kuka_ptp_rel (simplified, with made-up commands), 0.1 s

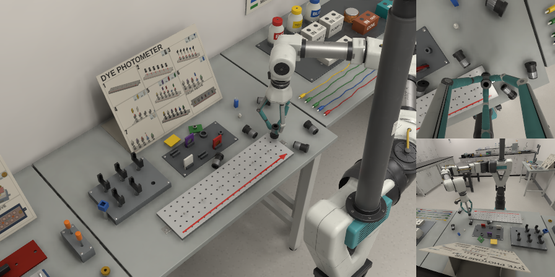R joints 105 61 -101 101 -86 87 6, 517 -275 69, -1 0 -100, -83 -55 1, 19, tips 0 -14 199, 14 8 199, -15 9 199. Torso joints 269. Base. Camera -278 704 1406, 51 -43 -75, -65 -76 0

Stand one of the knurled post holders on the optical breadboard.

PTP_REL {A1 -0.41, A2 -0.20, A3 0.57, A4 0.38, A5 -0.13, A6 0.31, A7 -9.43}
GRIP(4.2)
